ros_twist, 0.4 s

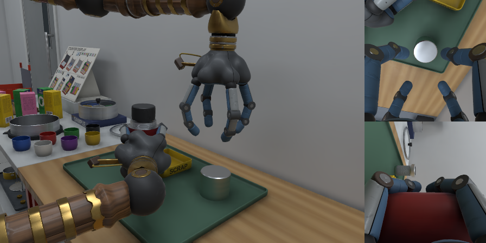R 634 0 113, 20 98 0, 68 -14 72, 24, tips 0 -23 171, 17 -1 170, -2 20 171, -16 1 171. L 783 -145 182, 1 1 -100, 6 100 1, 85, tips 0 52 178, 53 0 179, 0 -52 178, -53 0 179. Camera 490 -713 370, 33 91 -27, 94 -33 4

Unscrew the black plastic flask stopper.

right_twist: {linear: {x: 0.000, y: 0.000, z: 0.000}, angular: {x: 0.00, y: 0.00, z: 0.00}}
right_gripper: {position: 0.009}
right_thumb: {thumb_x: 0.000, thumb_y: 0.000, thumb_z: 0.000}
right_index: {index_x: 0.000, index_y: 0.000, index_z: 0.000}
right_middle: {middle_x: 0.002, middle_y: -0.001, middle_z: -0.003}
right_ring: {ring_x: 0.000, ring_y: 0.000, ring_z: 0.000}
left_twist: {linear: {x: -0.051, y: 0.028, z: 0.103}, angular: {x: -0.01, y: 0.02, z: -1.36}}
left_gripper: {position: 0.086}
left_thumb: {thumb_x: 0.000, thumb_y: 0.000, thumb_z: 0.000}
left_index: {index_x: 0.000, index_y: 0.000, index_z: 0.000}
left_middle: {middle_x: 0.000, middle_y: 0.000, middle_z: 0.000}
left_ring: {ring_x: 0.000, ring_y: 0.000, ring_z: 0.000}
